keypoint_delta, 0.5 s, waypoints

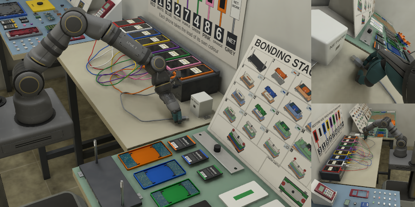R 92 804 1155, 19 97 11, 31 5 -95, 8, tips 14 25 90, 15 54 91, 5 37 63. Base. Camera 802, 1 54 84, 100 -2 0

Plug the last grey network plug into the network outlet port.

R500500499505500489496499502t500505500i500494500m500500499 B500500500
